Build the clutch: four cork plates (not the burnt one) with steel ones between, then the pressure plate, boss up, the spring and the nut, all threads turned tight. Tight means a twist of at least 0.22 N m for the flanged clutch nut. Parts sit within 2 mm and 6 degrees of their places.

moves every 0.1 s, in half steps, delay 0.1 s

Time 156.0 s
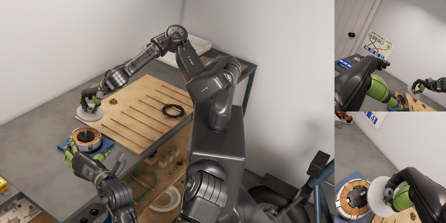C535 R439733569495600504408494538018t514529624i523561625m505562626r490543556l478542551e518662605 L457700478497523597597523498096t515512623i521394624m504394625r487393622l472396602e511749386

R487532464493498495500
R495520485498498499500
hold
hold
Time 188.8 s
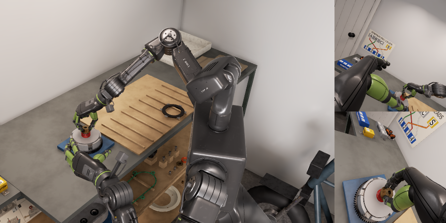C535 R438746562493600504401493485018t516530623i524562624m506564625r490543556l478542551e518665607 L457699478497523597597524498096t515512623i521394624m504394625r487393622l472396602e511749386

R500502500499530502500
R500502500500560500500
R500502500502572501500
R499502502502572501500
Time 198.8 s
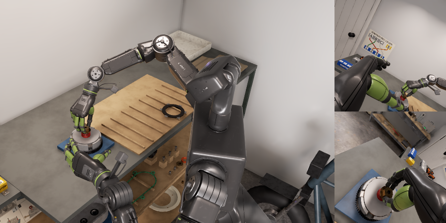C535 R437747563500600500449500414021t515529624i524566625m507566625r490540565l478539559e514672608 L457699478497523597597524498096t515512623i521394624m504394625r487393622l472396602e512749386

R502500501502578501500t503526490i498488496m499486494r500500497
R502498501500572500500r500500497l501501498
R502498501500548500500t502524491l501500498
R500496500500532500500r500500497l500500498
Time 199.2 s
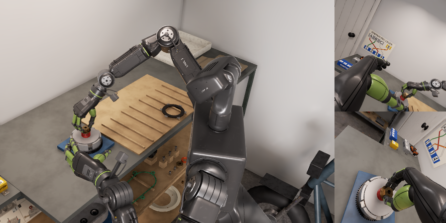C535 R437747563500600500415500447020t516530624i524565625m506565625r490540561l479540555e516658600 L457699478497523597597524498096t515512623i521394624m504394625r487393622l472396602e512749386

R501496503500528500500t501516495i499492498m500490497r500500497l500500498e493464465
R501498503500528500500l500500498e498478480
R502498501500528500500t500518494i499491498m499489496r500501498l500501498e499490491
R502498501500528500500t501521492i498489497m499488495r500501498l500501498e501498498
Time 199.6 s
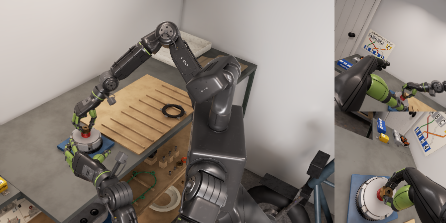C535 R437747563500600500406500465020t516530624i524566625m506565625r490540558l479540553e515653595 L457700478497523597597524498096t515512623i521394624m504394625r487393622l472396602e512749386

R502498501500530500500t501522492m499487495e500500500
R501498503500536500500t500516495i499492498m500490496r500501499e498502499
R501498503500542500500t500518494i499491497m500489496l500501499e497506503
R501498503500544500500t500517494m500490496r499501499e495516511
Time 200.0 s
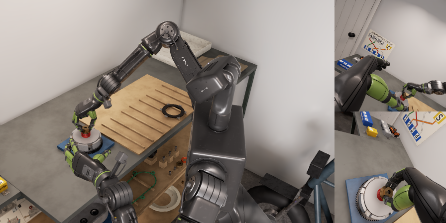C535 R437747562500600500400500490020t516530624i524565625m506565625r490541557l478541552e515653596 L457699478497523597597524498096t515512623i521394624m504394625r487393622l472396602e512749386

R501498503500544500500t500518494r499501499e492522514
R501498503500556500500t500517495i499493498r499502499e484530513
R501498503502578501500t501520494i498491498m499489496e467544506
R501496503502596501500t500519494i498492498m499490496e452554496
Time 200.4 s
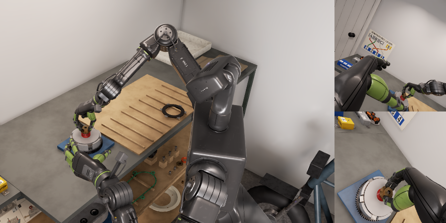C535 R437747562500600500406500534020t515529624i524565625m507565625r490543556l478542551e511660598 L457699478497523597597524498096t515512623i521394624m504394625r487393622l472396602e512749386

R501496503500604500500e441554480
R503496503500584500500t500511497i500496499m500495498e449550481
Rt500501500i501500500m501500500
R503496503500504500500t501498500i501502500m500502500
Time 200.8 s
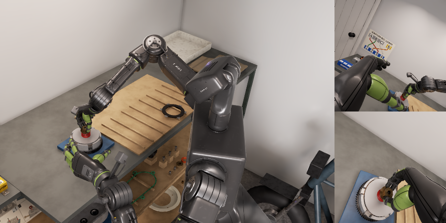C535 R437747562500600500438500579022t514528624i524565625m506565625r490543556l478542551e502669595 L456700478497523597597523498096t515512623i521394624m504394625r487393622l472396602e512749386

R504496502500492500500t501497500i500505500m500504500
R504498502500484500500t500494500i500507500m500507500r500499502l500499501
R502500501500472500500t500494500r500498504l501498503
R502500501501452498500t500496500i500503500r501497505l501497504e529510535
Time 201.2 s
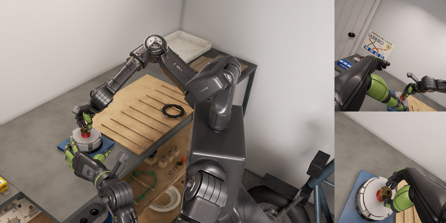C535 R437746563500600500429500571034t515523624i524571625m507571625r490542557l478541552e504669598 L457699478497523597597524498096t515512623i521394624m504394625r487393622l472396602e512749386

R502500501500426500500m500501500r500499506l501499505
R504500502500406500500e560508555
R504498500500400500500r500500504l500499503e560496544
R503496499497408501500l500500502e544480520
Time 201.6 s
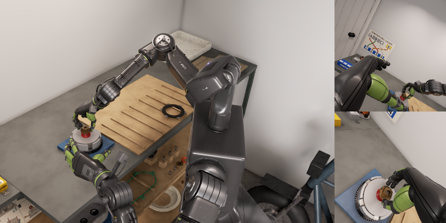C535 R437747563501600501401501514036t515521624i524572625m507573625r490541563l479539557e515671608 L457699478497523597597524498096t515512623i521394624m504394625r487393622l472396602e512749386

R502496501497426501500r500500502l500500502e526474504
R500496500499438502500r500500502
R501498498499442502500
R502498501500442500500
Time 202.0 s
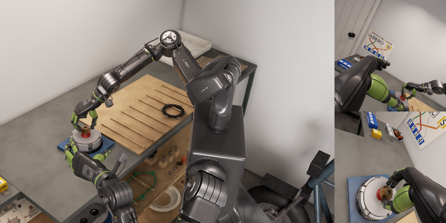C535 R437747562500600500407500464036t515521624i524572625m507573625r490540566l478539559e519670610 L457699478497523597597524498096t515512623i521394624m504394625r487393622l472396602e512749386

R501498503500440500500
R502498501500440500500
R504500500500436500500
R504500500500430500500e475524492
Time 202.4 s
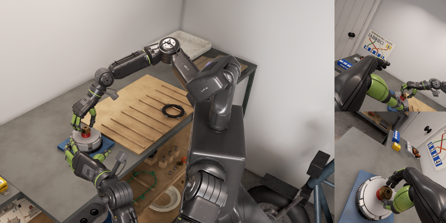C535 R437747563500600500431500427036t515521624i524572625m507573625r490540566l478539559e518681614 L457699478497523597597524498096t515512623i521394624m504394625r487393622l472396602e512749386

R503498499500424500500e458492470
R501496498500416500500e442480452
R501496498499410502500e432480440
R502496496499436502500e451486452
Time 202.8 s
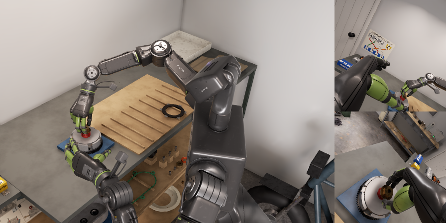C535 R437747563500600500486500401036t515521624i524572625m507573625r490540566l478539559e507678604 L457699478497523597597524498096t515512623i521394624m504394625r487393622l472396602e512749386

R502496496499474502500
hold
hold
hold
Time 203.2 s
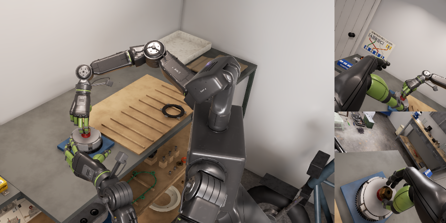C535 R437746563500600500498500400036t515521624i524572625m507573625r490540566l478539559e504678602 L457699478497523597597524498096t515512623i521394624m504394625r487393622l472396602e512749386

hold
R502500501500526500500e518502518
R502498501500548500500t500505500i499496500m500495500
R504496500500540500500
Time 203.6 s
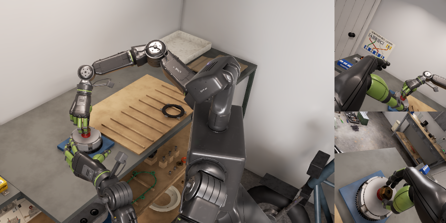C535 R437747563500600500480500402035t515522624i524572625m507572625r490540566l478539559e508677605 L457700478497523597597523498096t515512623i521394624m504394625r487393622l472396602e512749386

R503498499500520500500i500496500m500495500
R500500500500510500500t500504500i500496500m500495500
R498500499500508500500t500504500i500496500m500495500
R500500500500508500500t500504500i500496500m499500500
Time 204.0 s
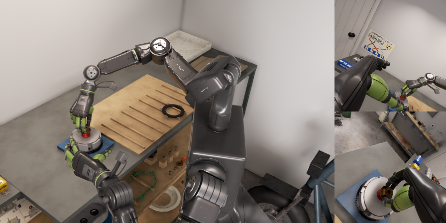C535 R437747563500600500468500405024t515527624i524567625m507566625r490540566l478539559e510676606 L457699478497523597597524498096t515512623i521394624m504394625r487393622l472396602e512749386

R502500501500510500500t500501500i500501500m499499500
R501500503500520500500t501511497i499496499m499494498r500500498l501500499
R502500501500532500500t502521493i498491497m500489496r500500497l501500497
R502500501500562500500t503527490i498486496m500486494
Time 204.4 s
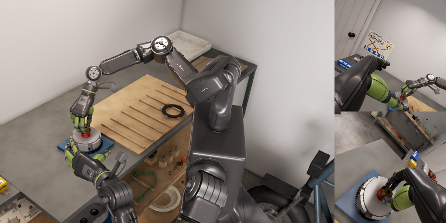C535 R437747563500600499454500411021t515529624i523566625m506565625r490540565l479539558e512673607 L457699478497523597597524498096t515512623i521394624m504394625r487393622l472396602e512749386

R501500498501586498500t502526490r500500497e522418472
R503500499500572500500t502526490i498486496m499486495r500500497l501500498
R503500499500546500500i498487496l501501498
R501498498501532498500t503523492i499489497m499488496r500500497l500501498
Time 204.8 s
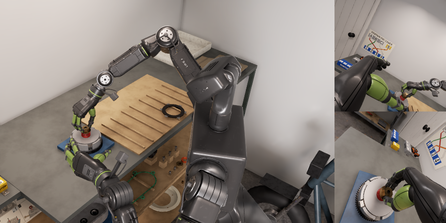C535 R437747563500600499417499444020t514530624i523565625m506564625r490540561l479540555e515659601 L457699478497523597597524498096t515512623i521394624m504394625r487393622l472396602e512749386

R502500501503528499500t504525491m500487495l500500498
R502500501502528501500t504523492m500488496r500500497l500500498e497476475
R502500501500528500500t504525490i498489496m500488495l500501498e500492494
R503500499501526498500t505527490i497488496m499487495r500501498l500501498e500498500
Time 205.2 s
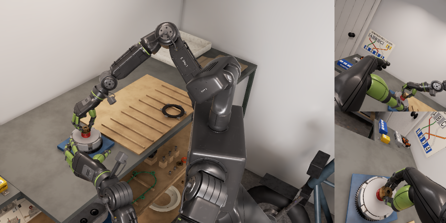C535 R437747563500600499407500463019t514530624i525564625m506564625r490540558l479540553e515653596 L457699478497523597597523498096t515512623i521394624m504394625r487393622l472396602e511749386

R503500499501528498500e499498497
R503500499500534500500t505524491i498490496m499488495r499501499l500501499e499500497
R503500499500536500500t505526490i498488496m500487495r499501499e496502498
R500500500501538498500e495506502
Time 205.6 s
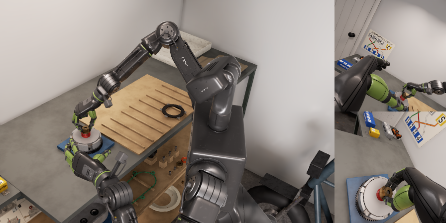C535 R437747563500600499401500485019t514530624i524564625m506564625r490541557l478542551e515653595 L457699478497523597597524498096t515512623i521394624m504394625r487393622l472396602e512749386

R500498500501538498500r500501499e493512506
R501498498500538500500r500501499e493516508
R501500498500554500500e485528511
R501500498500580500500e467544506
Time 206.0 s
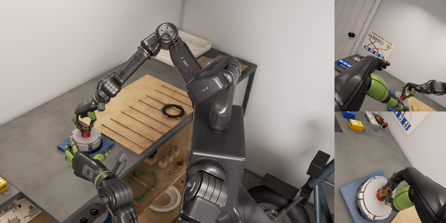C535 R437747563500600500401500517019t513530624i524564625m506564625r490542556l478542551e513657597 L457699478497523597597524498096t515512623i521394624m504394625r487393622l472396602e512749386

R498498499500600500500e448552494
R498498499500608500500t507527490r500501500e438562483
R500498500500584500500t503514496i499494498m500494497e449562488
Rt501500500i500501500m500501500r500499500
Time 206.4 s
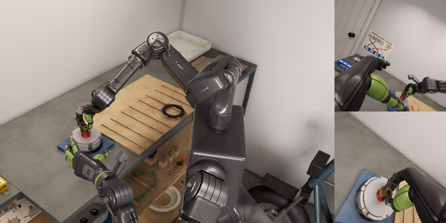C535 R437747563500600500435500576019t513529624i524563625m507563625r490543556l478542551e503669595 L457700478497523597597524498096t515512623i521394624m504394625r487393622l472396602e512749386

R500498500498504499500t501498500i500503500m500502500r500499500
R501498498498492499500t501497500i500505500m500505500
R501498498501482498500t502494500i500508500m500509500r500499502l500499501
R500498500501470498500t502493500i500505501m500509500r500497503l500499503
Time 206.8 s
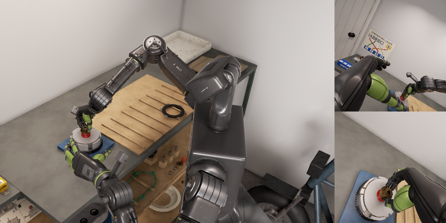C535 R437747562500600500433500574028t513525624i524568624m506568625r490542557l478542551e503670596 L457699478497523597597524498096t515512623i521394624m504394625r487393622l472396602e512749386

R504498502498450499500t502496500i500504501m500505500r500499506l500499503e534512540
R504498502497424501500m500501500l501498506
R504498502497406501500m500499500r500500503l500499503e558508554
R504498502500400500500r500500502l500500503e555494540
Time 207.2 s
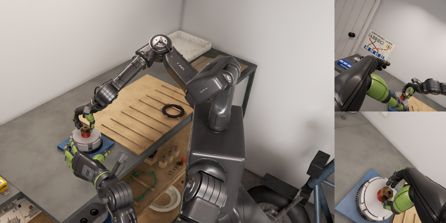C535 R437747563501600499405501530037t515521624i524572625m506573625r490540562l478539557e512672606 L457699478497523597597524498096t515512623i521394624m504394625r487393622l472396602e512749386

R504498500499408502500r500500502l500500502e541476517
R503498499497426501500r500500502l501499503
R500494500497438501500r500500502l501499502
R499498502499442502500r500500502
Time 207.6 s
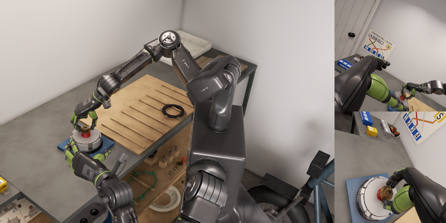C535 R437747562501600499404501472036t515521624i524572625m506573625r490540565l479539559e519670610 L457699478497523597597524498096t515512623i521394624m504394625r487393622l472396602e512749386

R501498503499440502500
R502500501500440500500
R503498499500438500500
R504498500500434500500e481532499
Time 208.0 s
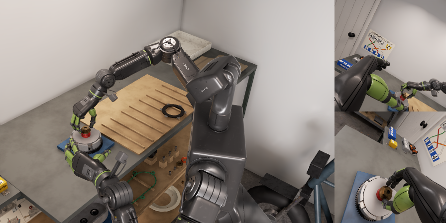C535 R437747563501600499421500438036t515521624i524572625m506573625r490540566l479539560e519677613 L457699478497523597597524498096t515512623i521394624m504394625r487393622l472396602e512749386

R504500500500428500500e468508483
R501498498499424502500e453490466
R501498498499416502500e441482450
R501496498499414502500e433476436
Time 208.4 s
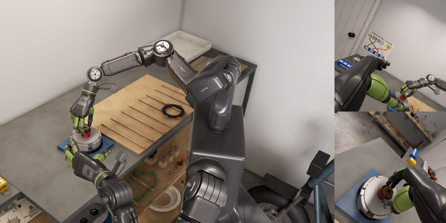C535 R437747563501600500473500404036t515521624i524572625m506573625r490540566l479539560e509679607 L457699478497523597597524498096t515512623i521394624m504394625r487393622l472396602e512749386

R502494496497444501500
hold
R504500502500496500500
R504498502
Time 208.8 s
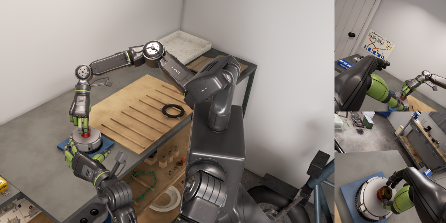C535 R437747563501600499498499400036t515521624i524572625m506573625r490540566l479539560e504678601 L457699478497523597597524498096t515512623i521394624m504394625r487393622l472396602e512749386

hold
R501498498500502500500t500504500i500495500m500495500
R501498498500504500500
R503498499502506501500t500504500i500495500
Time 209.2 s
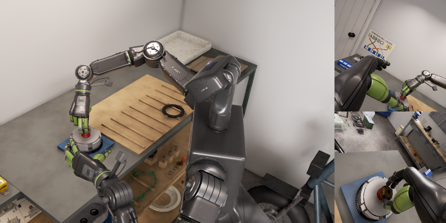C535 R437747563501600499497499400030t515523624i524569626m506569625r490540566l479539560e504678601 L457700478497523597597523498096t515512623i521394624m504394625r487393622l472396602e512749386

R504496500502508501500t500504500i500495500m500495500
R504496502500508500500i500495500m499500500
R502498501500510500500t500503500i500494500m500501500
R502498501500512500500t500504500i500499499
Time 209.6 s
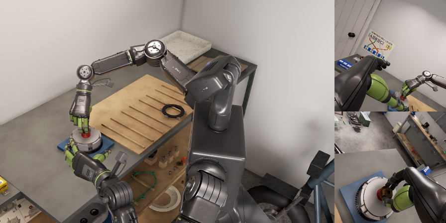C535 R437747563501600500491500400025t515527624i524566626m506567625r490540566l479539560e505677602 L457699478497523597597524498096t515512623i521394624m504394625r487393622l472396602e512749386

R502498501500520500500t500501500i500497499m500499500
R502498501500532500500t501510497i499492497m500493498r500500499l500500499e523496518
R502498501502558501500t502520493i498486496m500488496r500500497l500500497e540492529
R502498501502584501500t503519494m500491497l501500497
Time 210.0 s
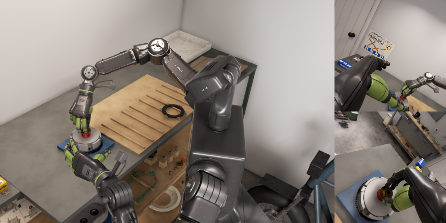C535 R437747563501600500464501407021t514529624i525564625m506566625r490540565l479539559e511675606 L457700478497523597597524498096t515512623i521394624m504394625r487393622l472396602e512749386

R503498499502598501500t503519494r500500497e537424489
R502498496500596500500r500500497l501501497
R503496499499570502500t504521493i497486496m499491497
R502496501500544500500t506524491i497485495m499490496r500500497
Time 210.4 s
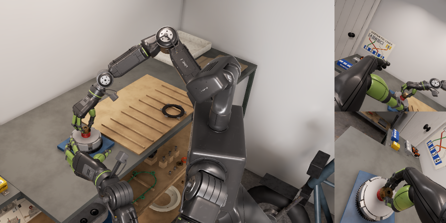C535 R437747562500600499415500447020t513529624i525564626m506565625r490540561l479540555e516658600 L457699478497523597597524498096t515512623i521394624m504394625r487393622l472396602e511749386

R502496501503532499500t507525491m499489496r500500497l500500498e494464463
R502498501503530499500t506518494i497488496m500493497l500500498e496484483
R503498499500528500500t505517495m500495498r500501497l500500498e500494496
R503498499500528500500t505520493i497486495m500494497l500501498e499498497
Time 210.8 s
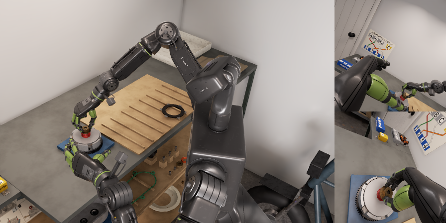C535 R437747563500600500406500467020t514529624i525564626m505564624r490540558l479540553e515653596 L457699478497523597597524498096t515512623i521394624m504394625r487393622l472396602e512749386

R503498499501530498500t504518494i497487496e499498497
R503498499501538498500t505521493i497485495m501493497r499501499l500501499e496502498
R503498499502548501500t505524491i497483494m500491496l500501499e495512507
R501496498502552501500t505525491r499502499e492522514
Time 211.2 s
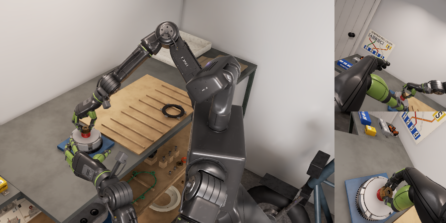C535 R437747563500600500400500494020t514530624i525565626m506564624r490541556l478541551e515654596 L457700478497523597597524498096t515512623i521394624m504394625r487393622l472396602e512749386

R501496498500554500500e484530513
R501496498500572500500t506525491i496483494e471540508
R501496498500590500500e455552499
R500496500500600500500e442548478
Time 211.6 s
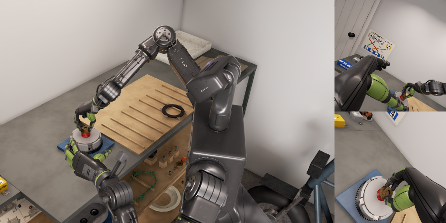C535 R437747563500600499411500545019t514530624i525564626m505563624r490543556l478542551e509662598 L457699478497524597597524498096t515512623i521394624m504394625r487393622l472396602e512749386

R501496498501594498500t504519494i497487496m501494498e441554476
R501496498501556498500t501507499i499496499m500498500e463546489
R500496500501516498500t500499500i501501500m500501500
R500496500500496500500t501497500i501504500m500503500
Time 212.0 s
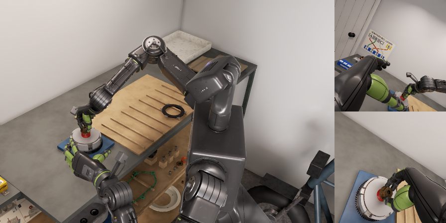C535 R437747563500600500438500578021t513528624i524564626m505564624r490543556l478542551e502670596 L457700478497523597597523498096t515512623i521394624m504394625r487393622l472396602e512749386

R501496498500488500500t501496500i501506500m500505500
R503498499498476499500t502493500i499508500m501509501r500500503l500499503
R502500501499462497500m501509500r500499504
R504500502501436498500t501497500i499503499m501505500r500498507l501498506
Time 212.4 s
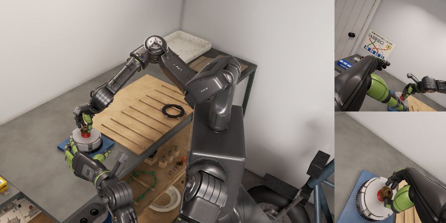C535 R437747562500600500425501566036t515522624i524572626m506573625r490542558l478541553e505670599 L457699478497523597597524498096t515512623i521394624m504394625r487393622l472396602e512749386

R504500502500414500500m501500500r500499504l500499503
R506498502497404501500i500499500r500501504e559504550
R504498502498404499500r500500502l500500502e550486531
R502498501498418499500r500500502e531474508
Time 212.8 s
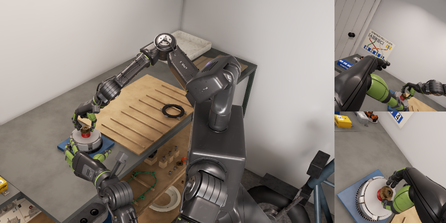C535 R437747562501600500400501504036t515521624i524573625m507573625r490542563l478540556e516670608 L457699478497523597597524498096t515512623i521394624m504394625r487393622l472396602e512749386

R500498500497436501500e517474496
R500496500499444502500r500500501l501500502
R502496501499444502500r500499501
R502498501499442502500
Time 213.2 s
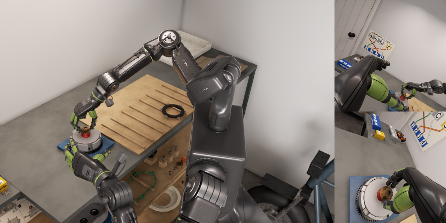C535 R437747562501600500409500460036t515521624i524572626m507573625r490541565l479539559e519670610 L457699478497523597597523498096t515512623i521394624m504394625r487393622l472396602e511749386

R502498501500440500500r500499501
R502498501500440500500
R504500500500432500500e478538500
R504500500500424500500e464510481
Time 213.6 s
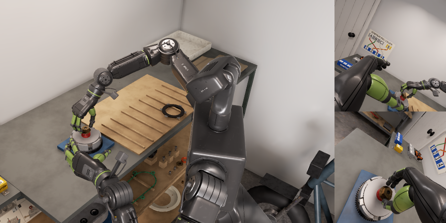C535 R437747563501600500436501423036t515521624i524572626m507573625r490540566l479539559e517681613 L457699478497524597597523498096t515512623i521394624m504394625r487393622l472396602e511749386

R503498499500416500500e449490462
R501498498500410500500e435482443
R502496496497424501500e439482443
R502494496497460501500
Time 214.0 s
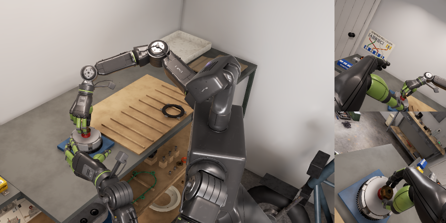C535 R437747563501600500492500400036t515521624i524572626m507573625r490540566l479539559e505678603 L457700478497523597597523498096t515512623i521394624m504394625r487393622l472396602e512749386

R503496499499488502500
R504498502
hold
R502498501500502500500t500504501i500494500m500496501
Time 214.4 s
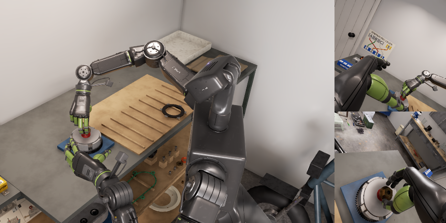C535 R437747563500600500497500400036t515521624i524572626m507573625r490540566l479539559e504678602 L457699478497523597597524498096t515512623i521394624m504394625r487393622l472396602e512749386

R500498500500504500500
R502498501500506500500t500504500i500494500m500495500
R502498501500506500500t500506500i500494500m500494500
R502498501500508500500t500506500i499494500m500494500
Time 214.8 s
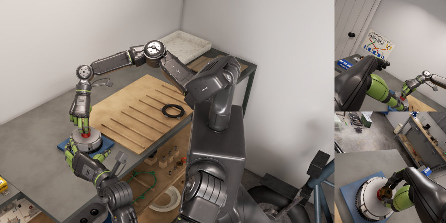C535 R437747563500600499493499400025t515526625i524566626m507567625r490540566l479539559e505678602 L457699478497523597597524498096t515512623i521394624m504394625r487393622l472396602e512749386

R502500501500510500500t500505500i499499500m500495500e508504507
R504500502502514501500t500504499i499495499m500498499e513502512
R502500501502522501500t501515496i499490497m499493497r500500498l500500499
R501500503500542500500t503525491i498485495m499488495r500500497l500500497
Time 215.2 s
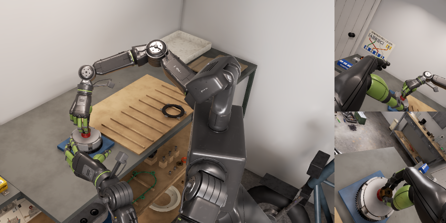C535 R437747562500600500485500401022t514528625i524565626m507565626r490540566l479539559e506678604 L457699478497523597597524498096t515512623i521394624m504394625r487393622l472396602e512749386

R501500503500572500500t504526490i497485494m499487494l501500497
R502500501502594501500t504528489i497484494m499486494r500500497
R501500498502600501500i497483494r500500497l501501498e528404468
R502498501500586500500l500500498
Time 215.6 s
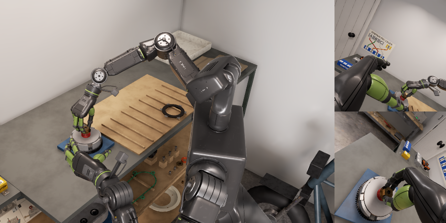C535 R437747563500600500428500431019t515530624i525564626m506564625r490540562l479540556e515664604 L457699478497523597597524498096t515512623i521394624m504394625r487393622l472396602e512749386

R501498503500558500500r500500497l500500498
R501498503500538500500t502524491i497484495m500488495l500500498e496458462
R501498503500530500500t501520493i497487496m500491496r500501497l500501498e499480482
R502498501500528500500t501519494l500501498e501492492
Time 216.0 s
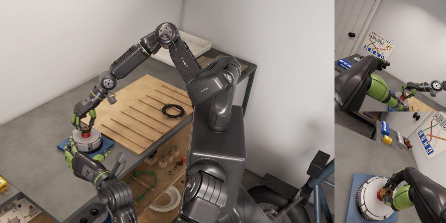C535 R437747563500600499409500459019t516529624i525564626m506564625r490540559l479540553e515653596 L457700478497523597597523498096t515512623i521394624m504394625r487393622l472396602e512749386

R502498501500528500500t501522492i497486495m500490496r500501498l500501498e501498498
R502498501501528498500t501521493i498486496r500501498e502500501
R502498501501530498500t501520494i498487496m500491497l500501499e498500499
R502498501502540501500r500501499e497504501
